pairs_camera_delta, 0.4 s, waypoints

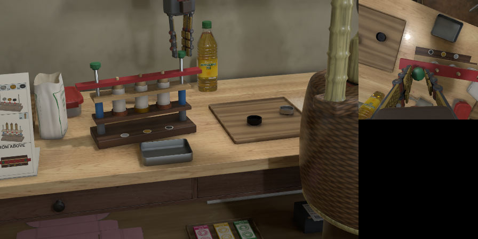R 5 -223 1749, 4 92 38, -84 23 -49, 31. Camera 742, -3 -92 -39

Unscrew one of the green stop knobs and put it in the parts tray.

position x=+0 y=+0 z=+0 rotation rx=-0.1 ry=-0.1 rz=-0.1 grip=+15
